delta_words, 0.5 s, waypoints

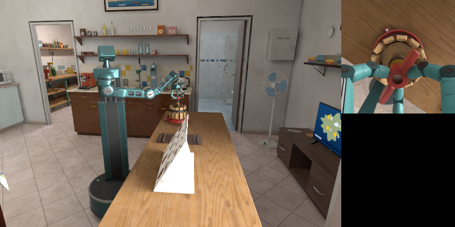R 68 409 1943, 18 98 10, -1 10 -99, 28, tips 0 -24 136, 19 11 136, -18 10 137. Base. Camera 635, 0 28 96, 100 0 0

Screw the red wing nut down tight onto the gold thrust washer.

R left 3 down 14 near 3 tipleft 3 close 14t500518489i475486480m526486473 B500500500
